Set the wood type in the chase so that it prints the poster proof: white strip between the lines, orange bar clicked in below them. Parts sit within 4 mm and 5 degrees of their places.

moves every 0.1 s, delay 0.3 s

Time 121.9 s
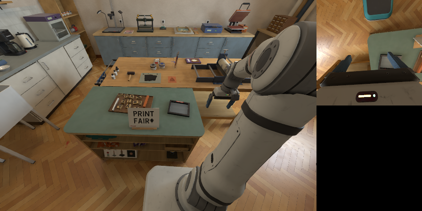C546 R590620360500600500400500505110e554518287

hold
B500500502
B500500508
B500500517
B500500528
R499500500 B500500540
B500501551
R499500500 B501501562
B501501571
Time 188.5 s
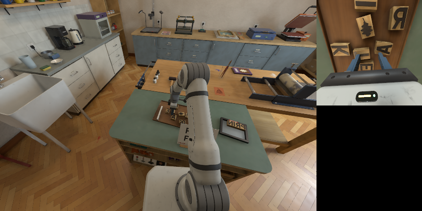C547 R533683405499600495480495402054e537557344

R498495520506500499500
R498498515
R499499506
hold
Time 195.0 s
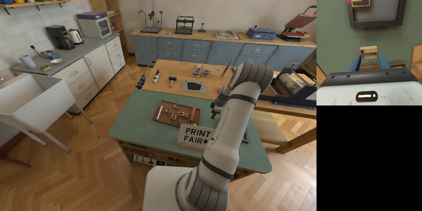C546 R619675388500600500464500407049e583553330

R527504493500501499500
R516504495500501499500
R508502498
R504500499
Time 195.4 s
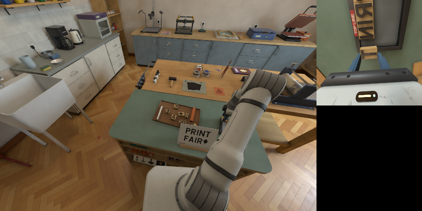C546 R636678383500600500460500408049e593558328

hold
hold
R499500500
hold
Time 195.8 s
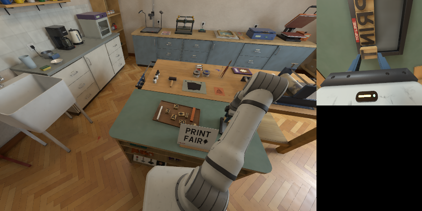C546 R638678382500600500460500409049e594559327

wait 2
R500504500
R500509500
R500510500
R500506499
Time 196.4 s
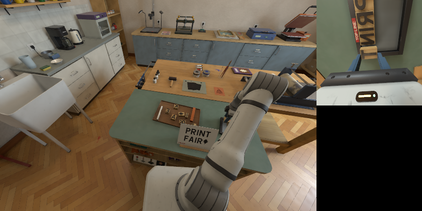C546 R638678382500600500460500409049e594559328

R501502499
R502501499
R502502499
R501504500
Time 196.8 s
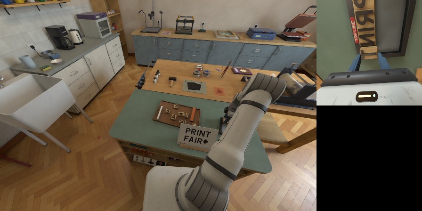C546 R638682382500600500460500409049e595561328

R500507501
R500509502
R500508501
R500505501
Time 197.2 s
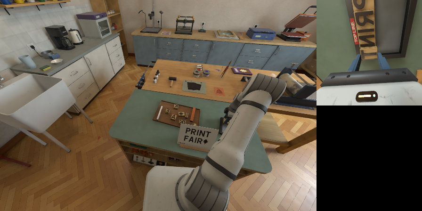C546 R639683382500600500460500409049e596562329

hold
hold
hold
R500500500500500500515
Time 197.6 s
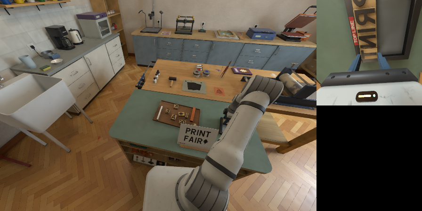C546 R639686383500600500460500409049e596564330

R500500500500500500505
hold
hold
R500496500
R500490500
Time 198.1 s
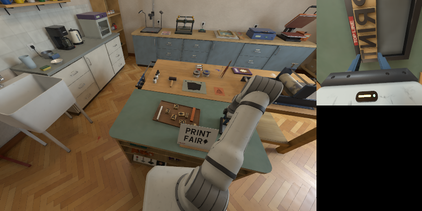C546 R639686383500600500460500409054e596564330

R495486500500502500500
R487486501500504500500
R474488503500507500500
R461489506500512500500
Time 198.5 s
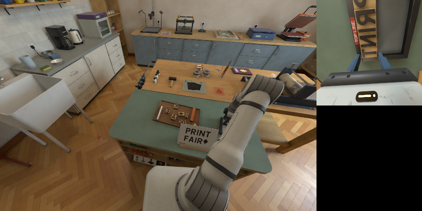C546 R637682383500600500458500409054e595562329

R450491507500515500500
R442492508500517500500
R438493508500519501500
R437494508500519501500
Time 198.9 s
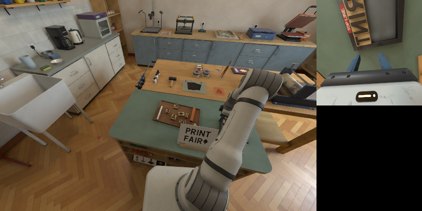C546 R620678385501600500442500418054e586555329

R438494507500519501500
R437494508500519500500
R437495508500520500500
R437496508500520501500
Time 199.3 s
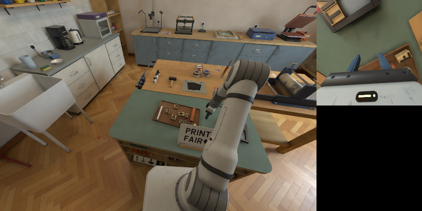C546 R597676388500600500424500435054e572548331

R438496508500519501500
R437497508500519501500
R437498508500519501500
R437498508501519501500
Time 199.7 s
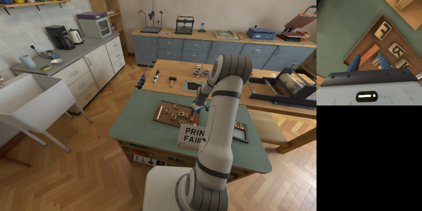C546 R567673392500600500408500462054e557545332

R437498508501519500500
R437498508500520500500
R437499509500520501500
R437501508500519501500
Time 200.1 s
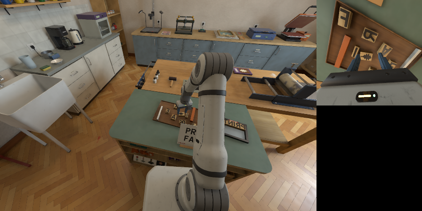C546 R544673395501600501401501485054e543544334

R441502507500518501500
R449502507500516501500
R460502505500512501500
R472502503500509501500
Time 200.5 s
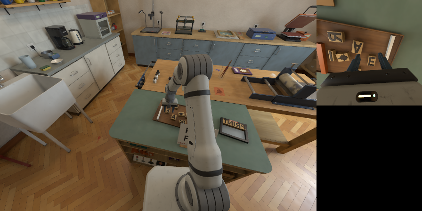C546 R515673398501600500401501516054e529547335

R482501502500506501500
R492501501
R497501501
hold
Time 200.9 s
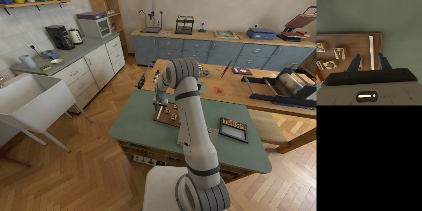C546 R504674400500600500404500528054e522550336

hold
hold
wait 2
R500502500500500500462
R500506500
